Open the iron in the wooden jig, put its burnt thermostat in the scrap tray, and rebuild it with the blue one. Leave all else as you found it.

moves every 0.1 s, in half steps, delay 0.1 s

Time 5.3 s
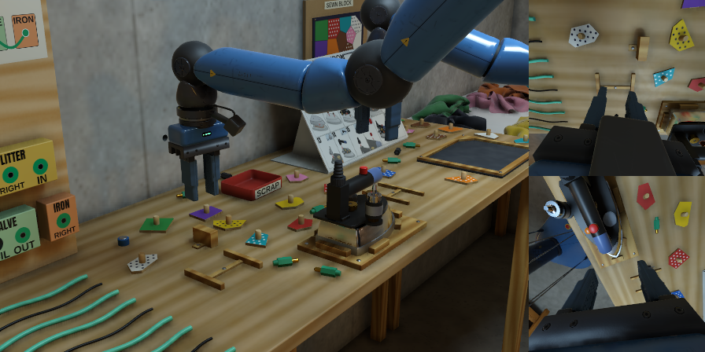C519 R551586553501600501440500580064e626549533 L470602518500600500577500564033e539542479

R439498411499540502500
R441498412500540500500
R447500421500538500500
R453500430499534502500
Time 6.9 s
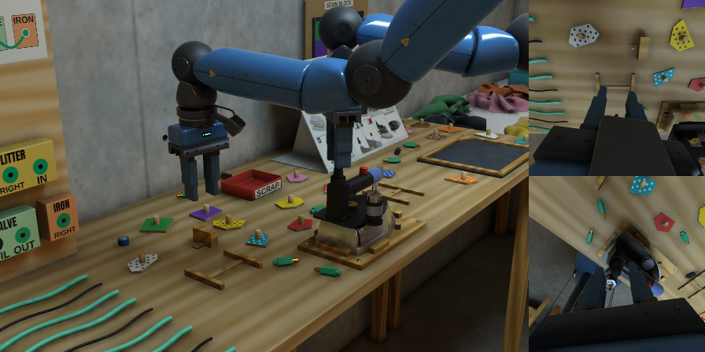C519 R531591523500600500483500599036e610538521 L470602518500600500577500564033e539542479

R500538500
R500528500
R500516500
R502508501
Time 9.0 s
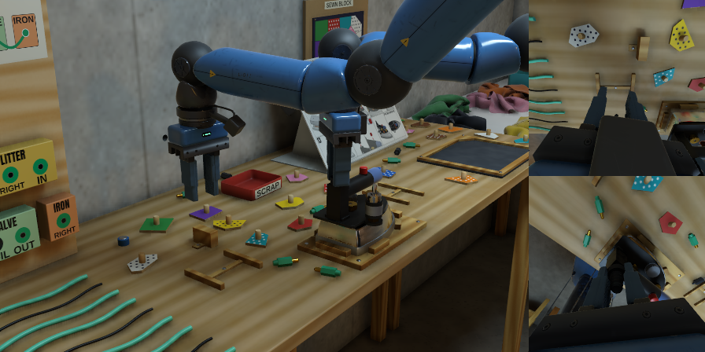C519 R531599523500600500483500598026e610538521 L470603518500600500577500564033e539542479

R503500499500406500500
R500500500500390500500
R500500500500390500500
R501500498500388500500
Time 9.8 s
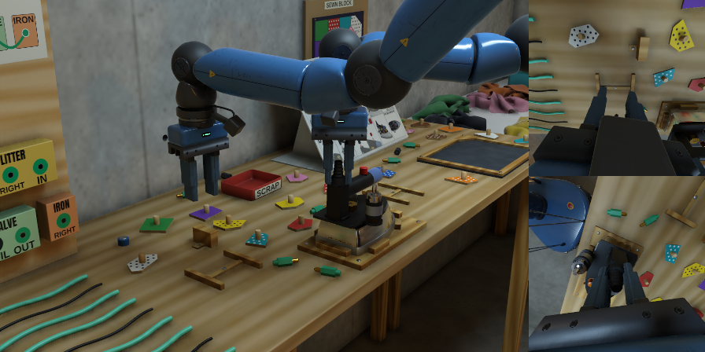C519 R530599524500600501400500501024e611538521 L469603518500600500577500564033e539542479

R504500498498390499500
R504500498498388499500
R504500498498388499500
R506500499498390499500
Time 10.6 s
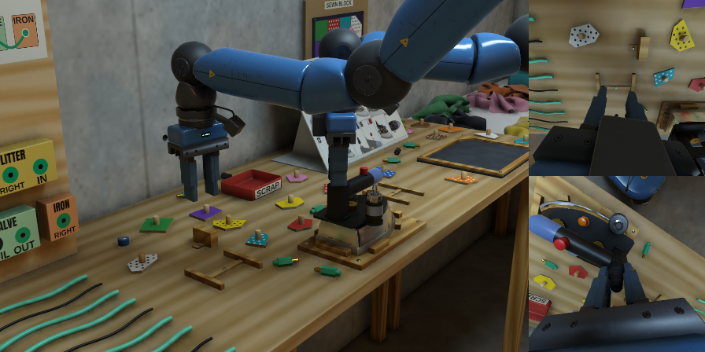C519 R530599523499600500510500401024e611538520 L469603518500600500577500564033e539542479

R506500502501390498500
R505500503501390498500
R505500503501390498500
R504500505501390498500
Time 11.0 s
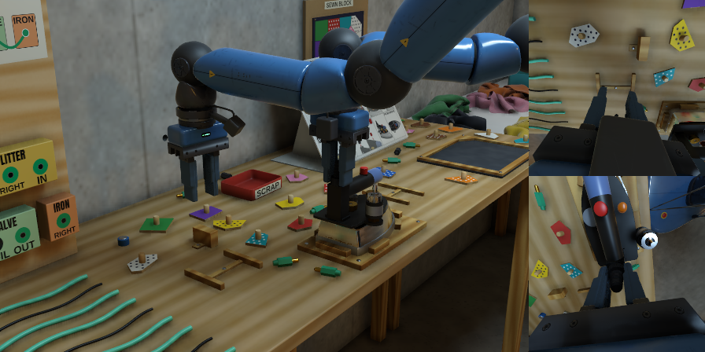C519 R530599523500600500581500441024e611538520 L469603518500600500577500564033e539542479

R504500505501390498500
R504500505500392500500
R501500506500390500500
R501500506502390501500
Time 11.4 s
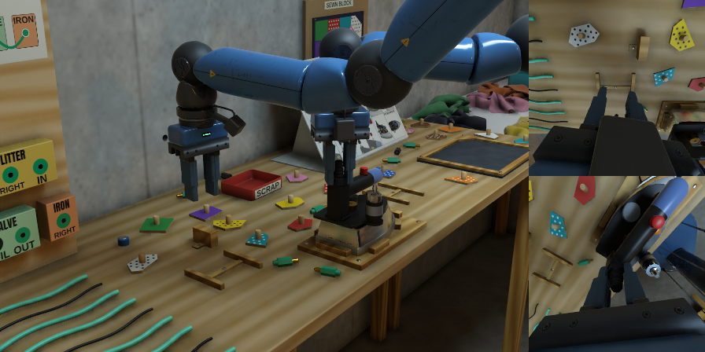C519 R531599523500600500598500520024e611538520 L470602518500600500577500564033e539542479

R501500506502390501500
R499500504500390500500
R499500504500398500510
R499498504502438501500
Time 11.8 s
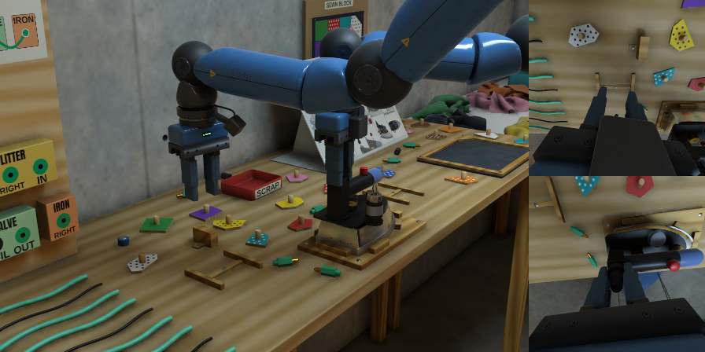C519 R531599523500600500550500587024e611538521 L470602518500600500577500564033e539542479

R498498503500478500500
R499500502500496500500
R500500500
hold
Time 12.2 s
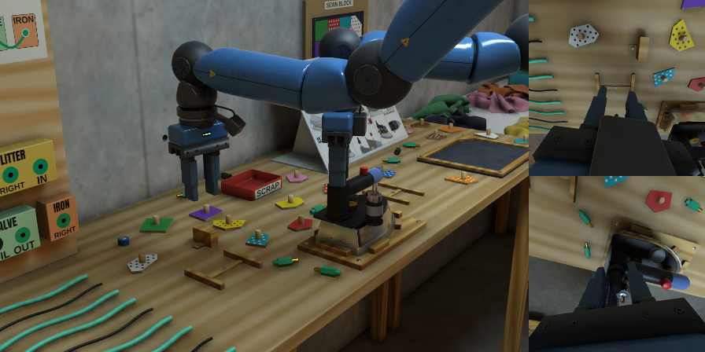C519 R531599524500600500524500597034e611538521 L470603518500600500577500564033e539542479

hold
hold
R500500500500544500500
R500500500500588500500
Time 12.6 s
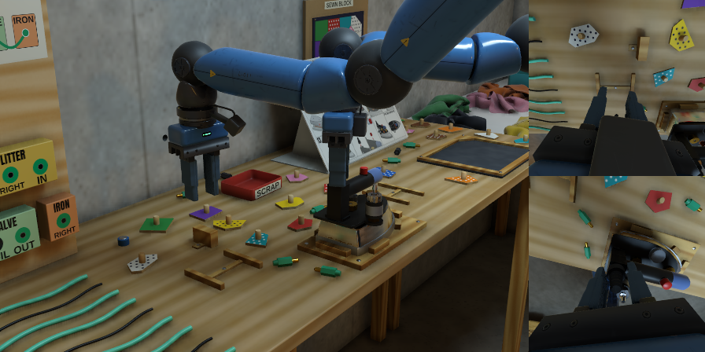C519 R531599523500600500524500597034e611538521 L470602518500600500577500564033e539542479

R500498500500602500500
R500498500500602500500
R500500500500602500500
R500500500500602500500
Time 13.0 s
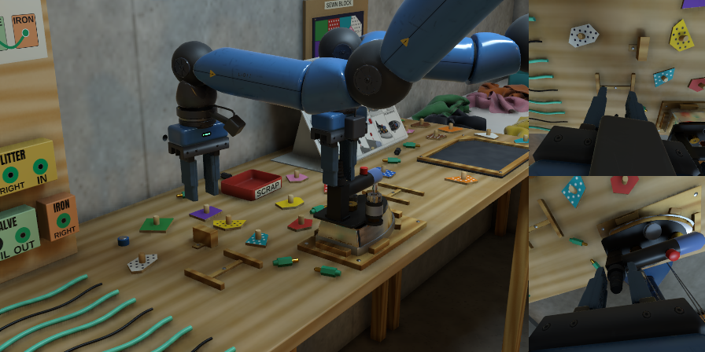C519 R531598523500600500582500558034e611538521 L470603518500600500577500564033e539542479

R500498500500602500500
R501498498500604500500
R501500498500604500500
R500500500500602500500
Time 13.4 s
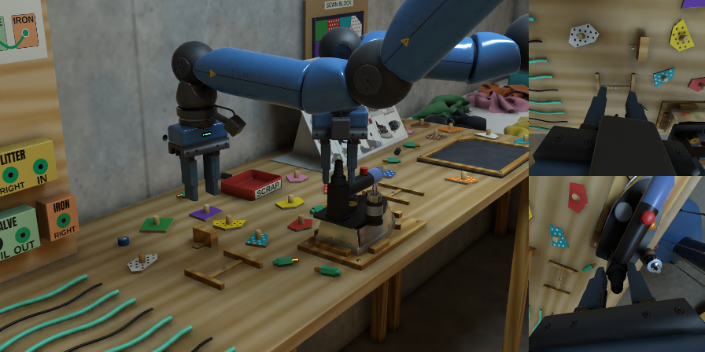C519 R531598523500600500599500483034e611538521 L470602518500600500577500564033e539542479

R500500500500602500500
R502500501500602500500
R503500499500604500500
R500500500500604500500
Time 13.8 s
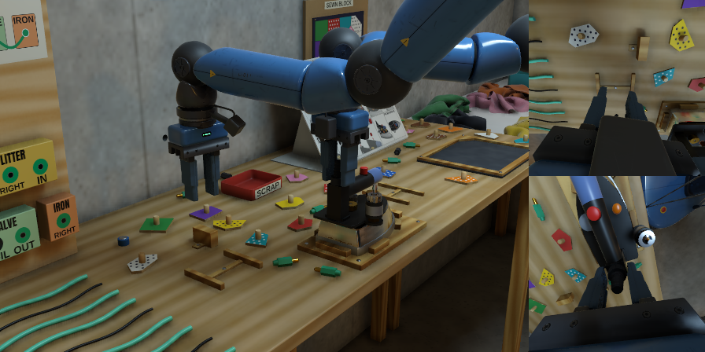C519 R531599523500600500559500419034e611538521 L470602518500600500577500564033e539542479

R500500500500602500500
R500498500500602500500
R501498498500602500500
R501498498500602500500
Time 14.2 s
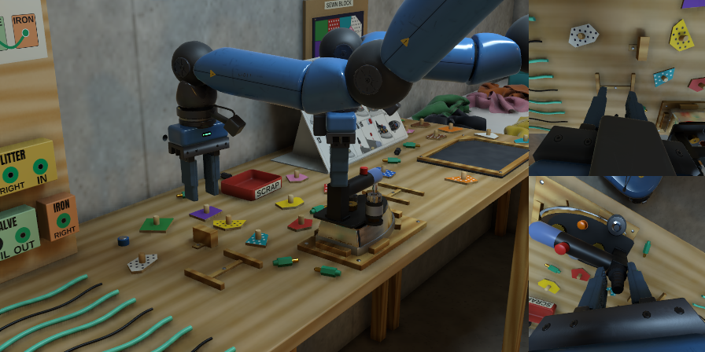C519 R531599523500600500484500401034e611538521 L470602518500600500577500564033e539542479

R500500500500604500500
R500500500500604500500
R500500500500602500500
R500500500500602500500
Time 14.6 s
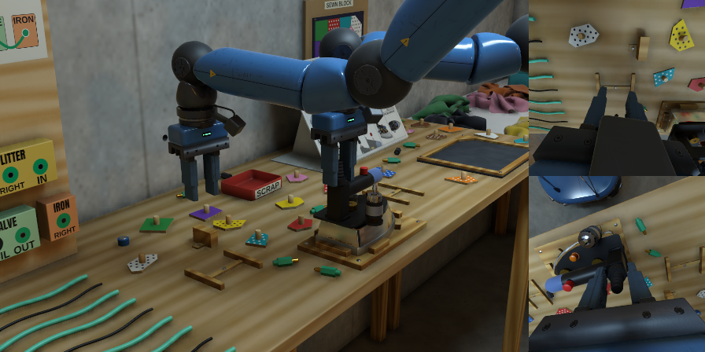C519 R531599523500600500419500441034e611538520 L470602518500600500577500564033e539542479

R500498500500602500500
R502498501499604502500
R502500501499604502500
R501500498500602500500
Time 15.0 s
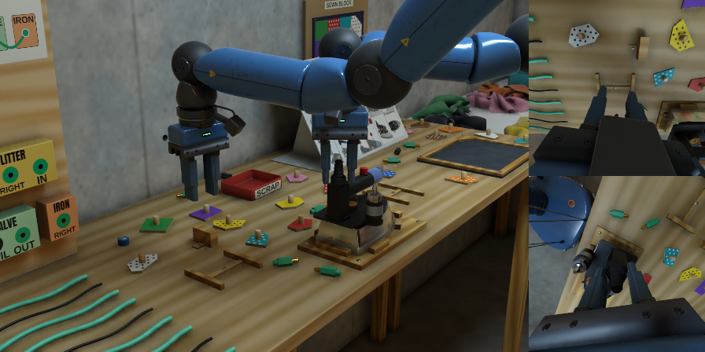C519 R531598523500600500401500516034e611538521 L470602518500600500577500564033e539542479

R501498498500602500500
R500500500500602500484
R500500500500602500500
R500500500500588500500
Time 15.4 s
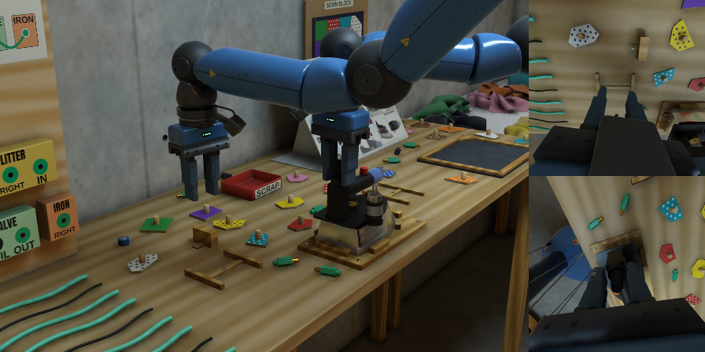C519 R531599523500600500440500580034e611538521 L470602518500600500577500564033e539542479

R500500500500514500500
R500500500500434500500
R500500500500396500500
R500500500500390500500
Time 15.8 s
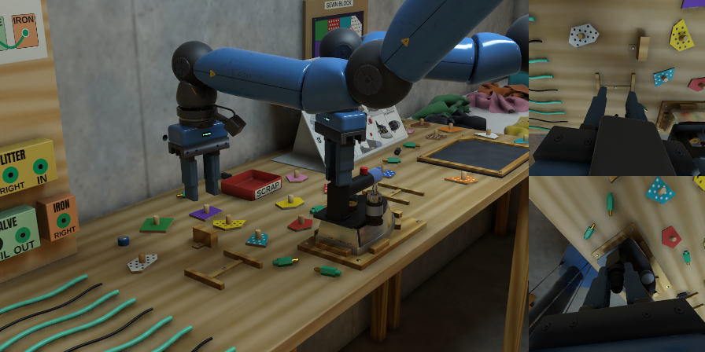C519 R531599523500600500451500587025e611538521 L470602518500600500577500564033e539542479

R500500500500390500490
R500500500500390500500
R500500500500390500500
R502500501500390500500
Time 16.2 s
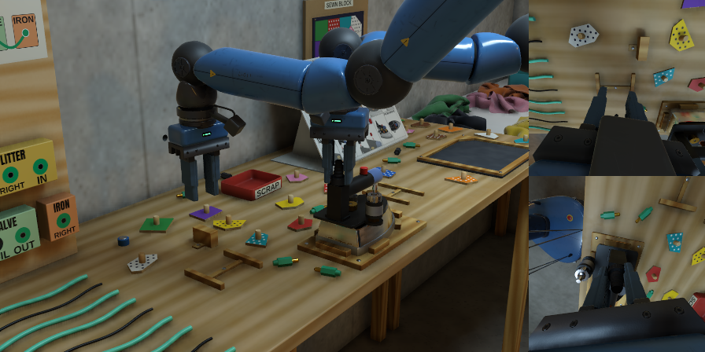C519 R531599523500600500402500522025e611538521 L470602518500600500577500564033e539542479

R502500501500390500500
R502500501500390500500
R502500501500390500500
R502500501500390500500
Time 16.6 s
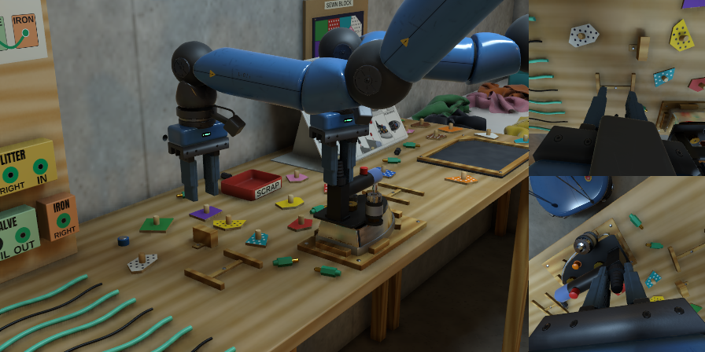C519 R531599523500600500419500442025e611538521 L470603518500600500577500564033e539542479

R502500501500388500500
R502500501500390500500
R502500501500390500500
R502500501500390500500
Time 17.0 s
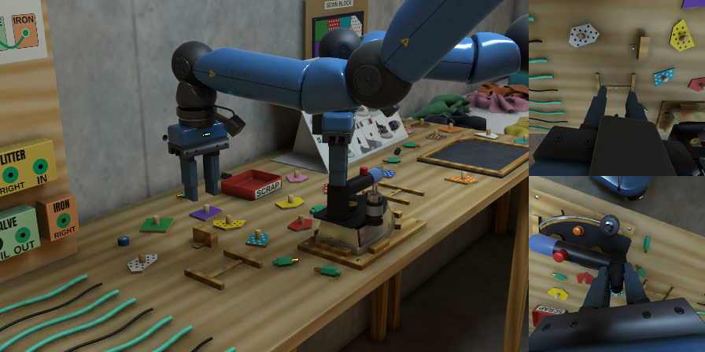C519 R530598523500600500489500401025e610538521 L470602518500600500577500564033e539542479

R502500501500390500500
R502500501500390500500
R502500501500390500500
R502500501500390500500
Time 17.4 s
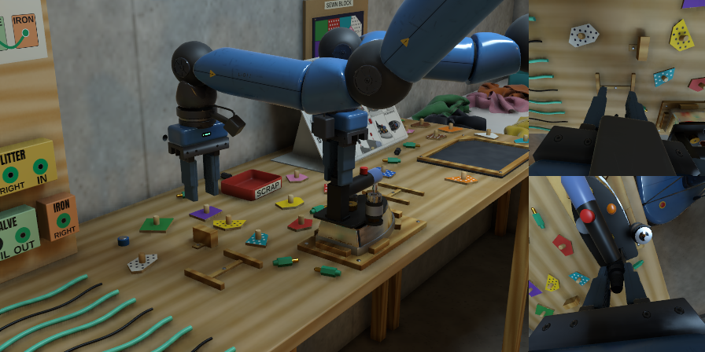C519 R530598523500600500566500425025e610538520 L470602518500600500577500564033e539542479

R502500501500390500500
R502500501500390500500
R502500501500390500500
R502500501500390500500
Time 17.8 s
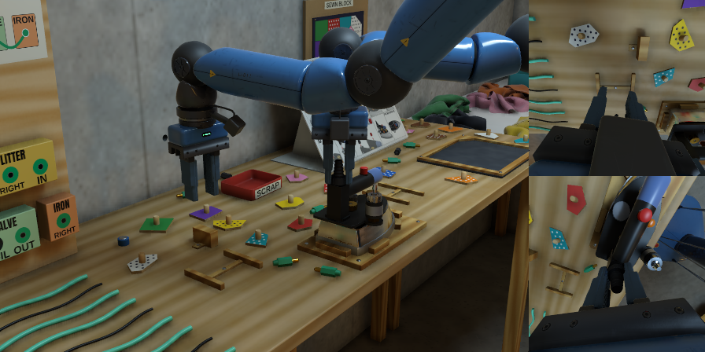C519 R531598523500600500600500499025e611538520 L470602518500600500577500564033e539542479

R502500501500390500500
R502500501500390500500
R502500501500390500500
R502500501500398500510
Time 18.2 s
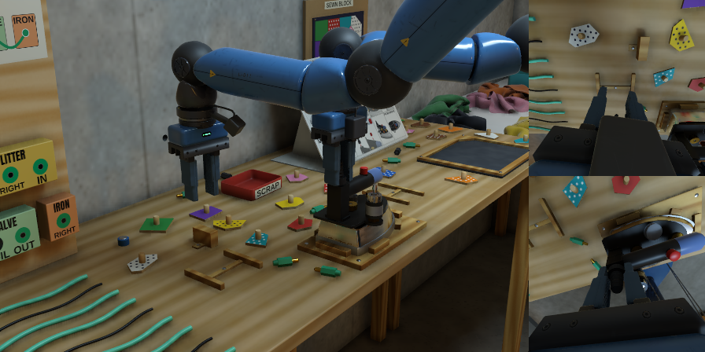C519 R531598523500600500567500574025e611538520 L470602518500600500577500564033e539542479

R502500501500436500509
R502500501500476500500
hold
hold
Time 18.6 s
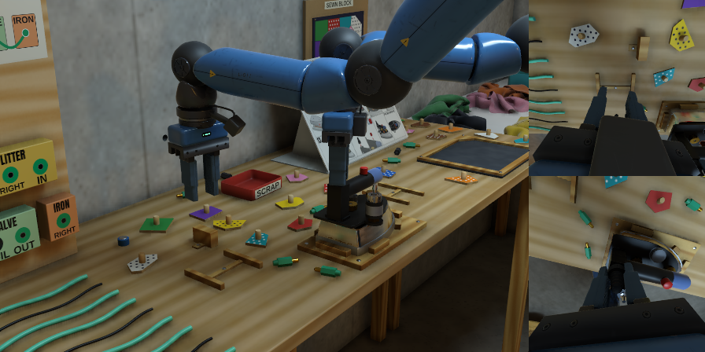C519 R531598523500600500524500597025e611538521 L470602518500600500577500564033e539542479

R500498500
hold
R498498499
hold
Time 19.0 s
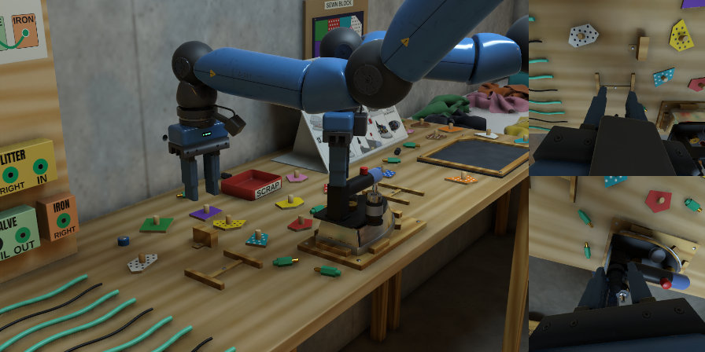C519 R531598523500600500524500597034e611538521 L470602518500600500577500564033e539542479

hold
hold
R500500500500548500500
R500500500500594500500
R500498500500608500500
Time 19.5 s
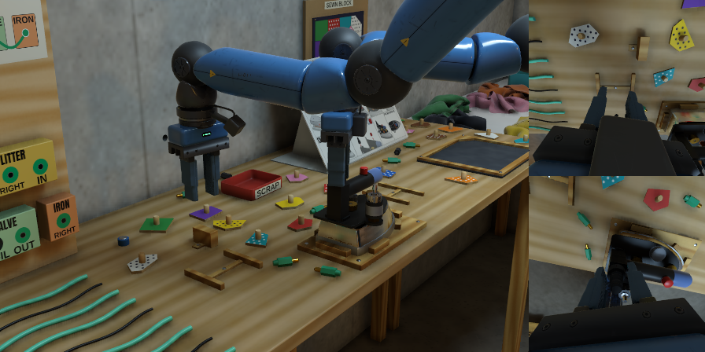C519 R531598523500600500538500593034e611538521 L470602518500600500577500564033e539542479

R501498498500610500500
R501500498500610500500
R502500501500610500500
R502500501500610500500
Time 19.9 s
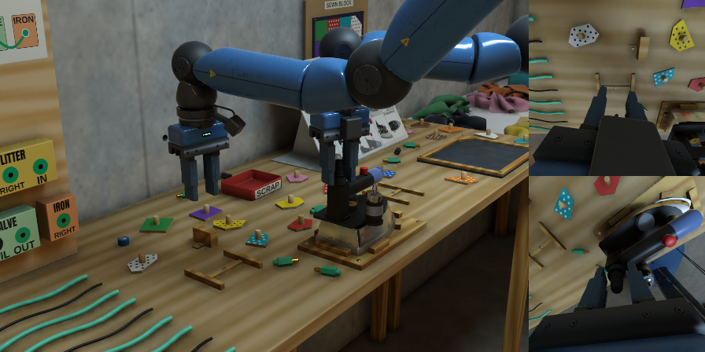C519 R531598523500600500594500534034e611538520 L470602518500600500577500564033e539542479

R500500500500610500500
R500500500500610500500
R500498500500610500500
R501498498500610500500
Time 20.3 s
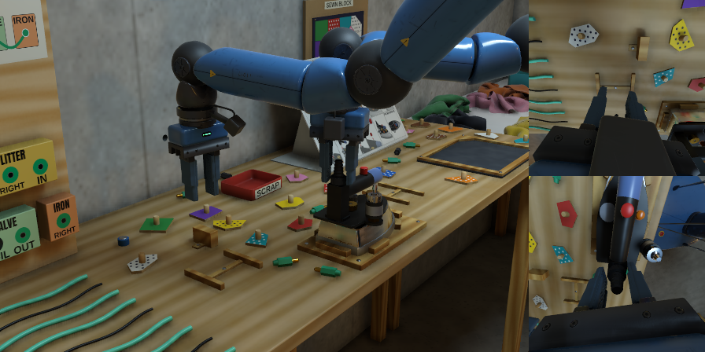C519 R531598523500600500589500454034e611538521 L470602518500600500577500564033e539542479

R501500498500610500500
R500500500500610500500
R500500500500610500500
R500498500500610500500
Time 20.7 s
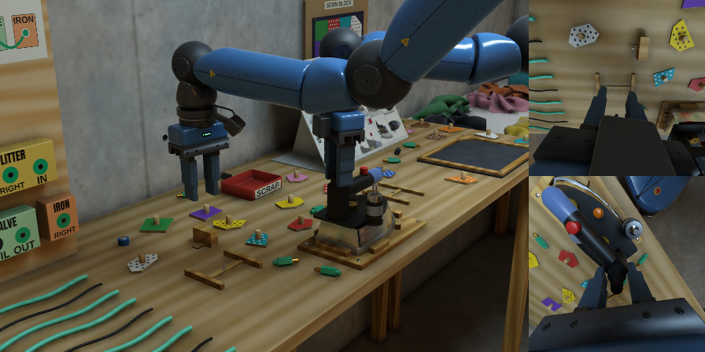C519 R531598523500600500525500403034e611538520 L470602518500600500577500564033e539542479

R500498500500610500500
R500500500500610500500
R502500501500610500500
R502498501499610502500
